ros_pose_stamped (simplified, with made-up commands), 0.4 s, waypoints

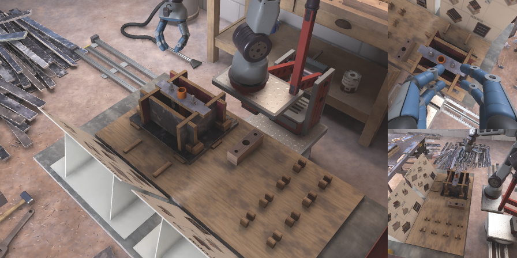R 640 -82 1199, 36 21 -91, 51 -86 0, 29, tips 18 -23 147, 18 23 147, -18 23 147, -18 -23 147. Camera 1382 783 1984, -48 -49 -73, -70 71 -2
pose: {position: {x: 0.6398, y: -0.0816, z: 1.1991}, orientation: {x: -0.941, y: -0.260, z: -0.207, w: 0.057}}
gripper: {position: 0.0292}
thumb: {thumb_x: 0.0183, thumb_y: -0.0225, thumb_z: 0.1470}
index: {index_x: 0.0184, index_y: 0.0226, index_z: 0.1468}
middle: {middle_x: -0.0184, middle_y: 0.0231, middle_z: 0.1468}
ring: {ring_x: -0.0184, ring_y: -0.0229, ring_z: 0.1467}

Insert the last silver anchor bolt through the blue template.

finished: true
